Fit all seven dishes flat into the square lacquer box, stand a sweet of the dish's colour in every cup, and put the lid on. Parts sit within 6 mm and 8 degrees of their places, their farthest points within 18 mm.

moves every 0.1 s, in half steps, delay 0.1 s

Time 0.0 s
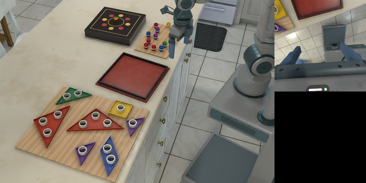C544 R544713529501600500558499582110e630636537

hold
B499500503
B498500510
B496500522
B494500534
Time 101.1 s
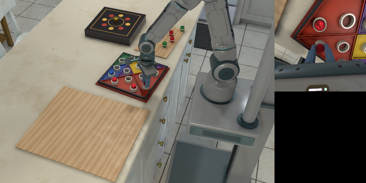C544 R511768536500600500465500594023e566640529

hold
hold
R500500500500500500508
hold
hold
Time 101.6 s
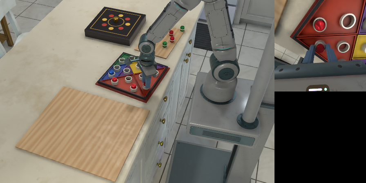C544 R511769536500600500465500594031e565640529

hold
R502494501
R502486501
R504472509500500500506
R508456526
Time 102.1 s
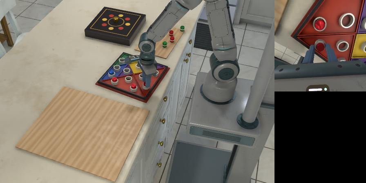C544 R511767536500600500465500594031e567640529

R517458551500502500500
R528476580500504500500
R533492602
R536498611500504500500
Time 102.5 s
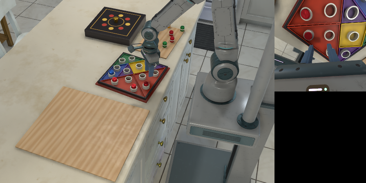C544 R516760550500600500466500594037e575638531

R537500612500504500500
R536500613
R536500613500504500500
R538500614
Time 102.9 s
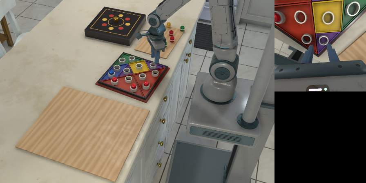C544 R524759577500600499469501595037e574638538

R538500614503504499500
R536500613503504499500
R536500611e472516541
R537500609500504500500
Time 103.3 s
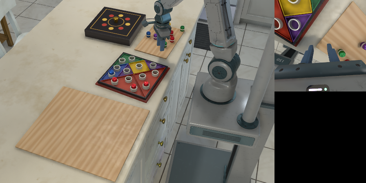C544 R531760598500600499471501596037e571640545

R531508594
R525522570
R513526542503502499500
R503522518
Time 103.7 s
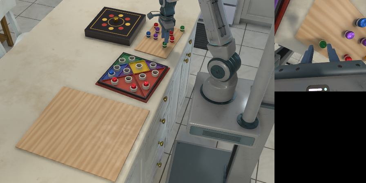C544 R538763617500600499473501596037e564645557

R501514503
hold
R500500500
hold
hold
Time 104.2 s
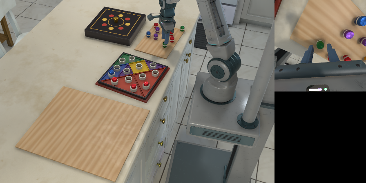C544 R538765618500600500473500596037e563646558

R500512500
R500522500
R500524500
R500518500
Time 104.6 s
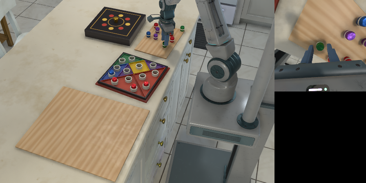C544 R538768618500600500473500596037e562647559

hold
R500502500
R500500500500500500484
hold
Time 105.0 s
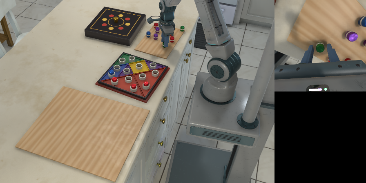C544 R538770618500600500473500596037e561648560

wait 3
R500500500500500500497
hold
hold
R500492500
R498480499
R491460495
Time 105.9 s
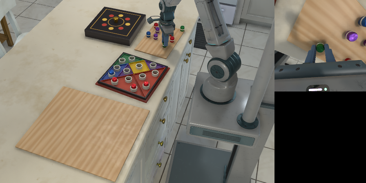C544 R538769618500600500473500596023e562647559

R482446487
R459456474
R435474460
R414490448
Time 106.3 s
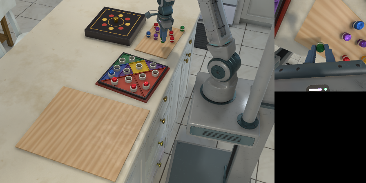C544 R531759614500600500474500596023e563644553

R405496441
R403500440
R403500440
R403500440
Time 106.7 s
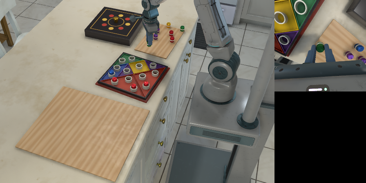C544 R514759603500600500473500596023e558645549

R403500440
R404500442499500502500
R411500446e455520479
R431506456
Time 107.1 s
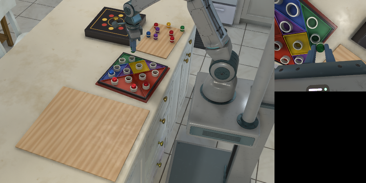C544 R490759588500600500474500596023e547650544

R452512470
R476514486
R491512495
hold
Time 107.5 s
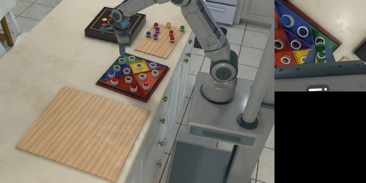C544 R482761583500600500474500596023e542652542

R500502500
hold
hold
R502506501
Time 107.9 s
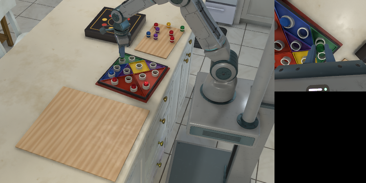C544 R481762583500600500474500596023e542652542

R502514501
R500520500
R500522500
R502520501
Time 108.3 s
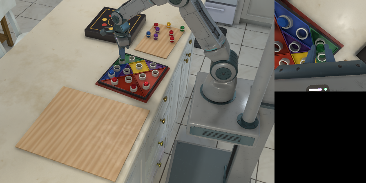C544 R481765583500600500473500596023e541653543

R502518501
R500514500
R500510500
hold
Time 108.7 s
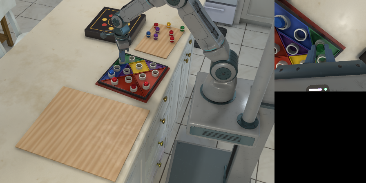C544 R482769583500600500473500596023e539655544

hold
hold
R500500500500500500508
hold
hold
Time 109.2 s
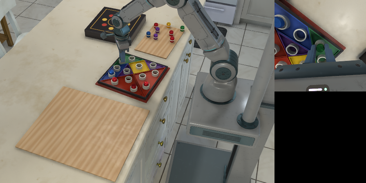C544 R482769583500600500474500596031e539655544

hold
R500498500
R500490500
R502480504500500500506
R511464513
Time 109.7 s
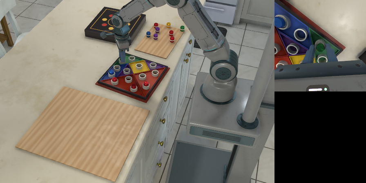C544 R482767583500600500473500596037e540654544

R524454530
R543464553
R560482569
R569496581
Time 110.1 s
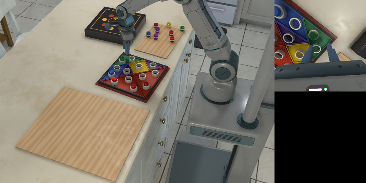C544 R490760593500600500473500596037e547650547

R573500586
R573500586
R573500586
R572500588
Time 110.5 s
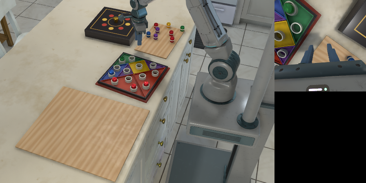C544 R506760612500600500474500596037e552650555

R574500589
R573500586
R568504578
R553514560e501516535
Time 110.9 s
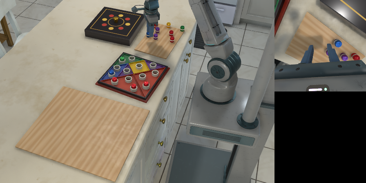C544 R520760628500600500473500596037e555651562

R535524543
R518526522
R507520508
hold
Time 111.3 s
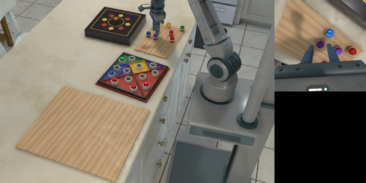C544 R526765636500600499473501596037e555655569

hold
hold
hold
R500512500
R500524500
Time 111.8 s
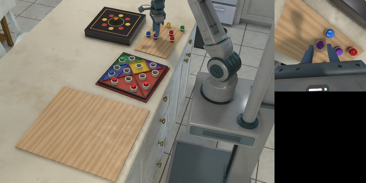C544 R526765636500600500473500596037e554655569

R500524500
R500518500
R500510500
hold
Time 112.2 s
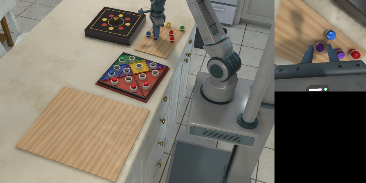C544 R526770636500600500474500596037e553657571

hold
R500500500500500500484
hold
hold
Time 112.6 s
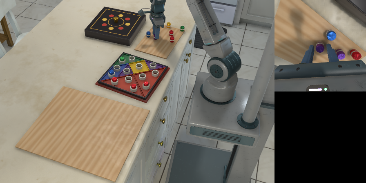C544 R526770636500600500474500596023e553657572

hold
R500500500500500500497
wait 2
R501490498
R499478497
R496460491
R489446480
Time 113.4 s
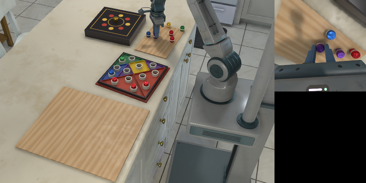C544 R526767636500600500474500596023e554655569

R474454453
R461472427
R452490408
R449498397
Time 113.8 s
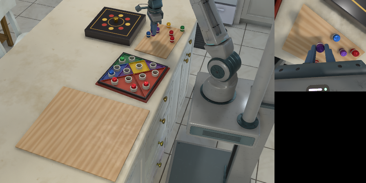C544 R520759624500600500474500596023e556649559

R446500393
R444500394
R442500393
R444500394
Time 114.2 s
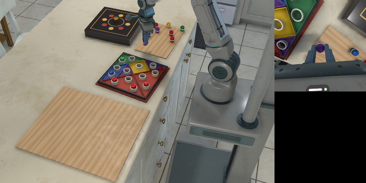C544 R508759601500600500474500596023e556646548

R444500394
R445500395e489498455
R447500396
R450500402
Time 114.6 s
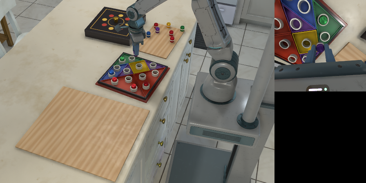C544 R496759578500600500474500596023e554645538

R461506424
R472512449
R485514473
R494512490
